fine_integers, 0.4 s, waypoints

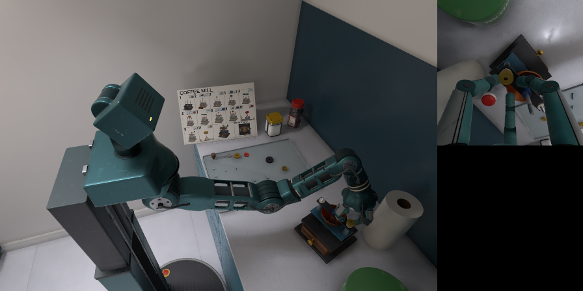R 679 -105 183, 0 1 -100, -61 79 0, 32, tips 0 -28 153, 18 11 151, -21 12 152. Base. Camera 178 -502 991, 12 72 -68, 98 -20 -4
67876,-10541,18253,-10044,29704,54,3190,0,-2768,15311,1836,1060,15096,-2067,1193,15208,0,0,0

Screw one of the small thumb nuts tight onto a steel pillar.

67472,-10858,18290,-9975,29800,103,3036,0,-2164,15120,2064,1240,15194,-2038,1203,15196,-11,0,-8
